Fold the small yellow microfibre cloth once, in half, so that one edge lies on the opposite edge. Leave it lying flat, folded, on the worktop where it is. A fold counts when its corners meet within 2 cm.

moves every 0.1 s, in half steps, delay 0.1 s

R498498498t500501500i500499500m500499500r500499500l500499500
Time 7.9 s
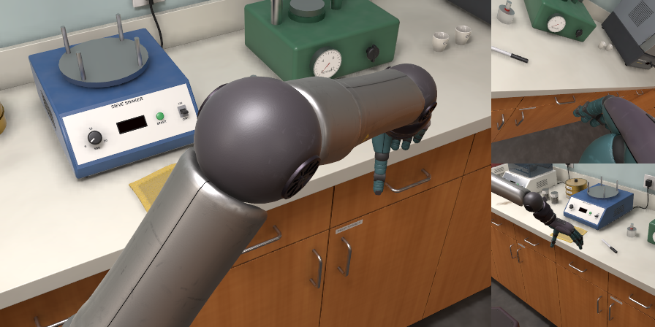C539 R554655443500600500530500595096t515488623i521606624m504606625r487607622l472604602e502570348

R487500504500502500500t500512501i500488501m500488500r500488500l500491505
R472502512500506500500t500511501i500487501l500492504
R447504526500512500500t500515501i500487501m500488500r500489500
R423508539500518500500t500513500i500488500m500488500r500489500l501490504
R401512552500522500500t500513500i500489500m500488500r500488500l500487502
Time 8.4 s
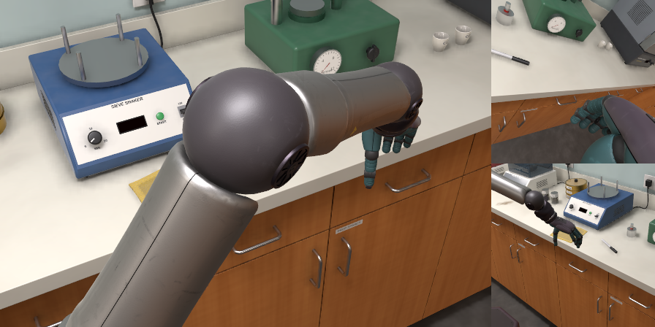C539 R549656445500600500534500594075t515502624i521591626m504593625r488594622l472594608e500569349

R388514558500524500500t500512500i500490500m500488500r500488500l500487501
R384516559500526498500t500512500i500489500m500488500r500488500l500490500
R383518561500526498500t500510500i500488500m500488500r500488500l500490499
R382522559500526498500t500509500i500488500m500488500r500488500l500489500
R383524561502526500500t500509500i500494500m500495500r500495500l500496500
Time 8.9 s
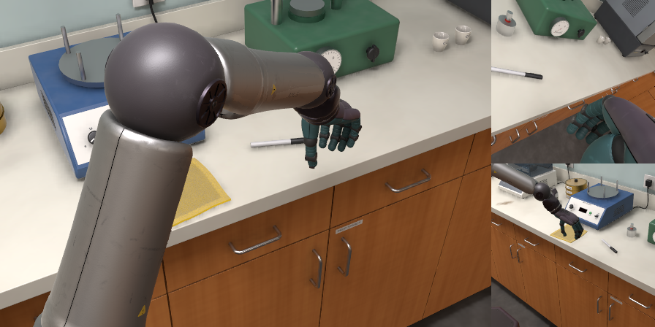C539 R527660457500600499549500587038t515520624i521573626m504574625r488574622l473575609e483565361

R383526561502526500500t500503500i500495500m500495500r500495500l500496500
R383530561502526500500t500503500m500496500r500496500
R384534559500526500500t500502499i500496499m500498499l500497500
R386538559500528498500t501511497i500493498m500497499
R388544558500528498500t500503499i500498499
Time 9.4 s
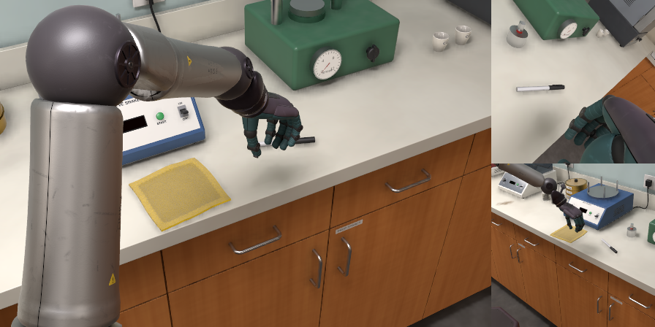C539 R504666469500600500564500577024t515527624i521565625m504567625r488567622l472569609e463568374

R390552556500526498500t501507499i500497500m500497500
R397560551500526500500t501509498i500496499m500497499
R408566547502524500500t500496502i500503501m500501501
R423566539502522500500t499493502
R441564529502518500500
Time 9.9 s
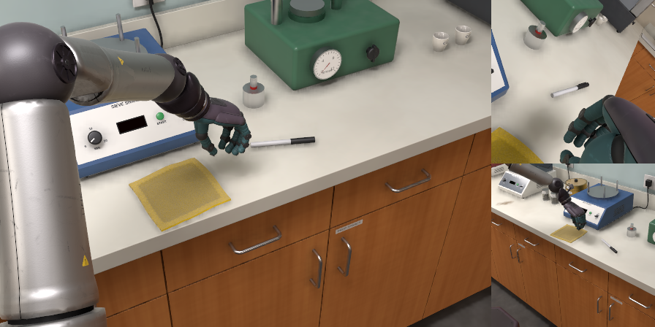C539 R483677480500600500577500564014t516534623i521562625m504564625r488566622l472568609e444578387

R458556520500516500500m500501500
R474548512500512500500
R483534505500508500500
hold
hold
